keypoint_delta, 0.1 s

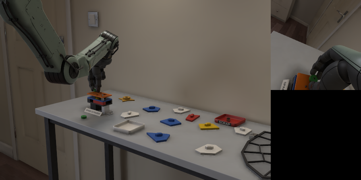R -186 397 1647, 0 100 0, -43 0 90, 16, tips 19 39 148, 31 74 150, 8 74 149, -14 49 71. Camera 499, 0 24 97, 100 1 0

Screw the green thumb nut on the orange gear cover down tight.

R501500499489500513509500489t501512497i499493498m500495498r500501497
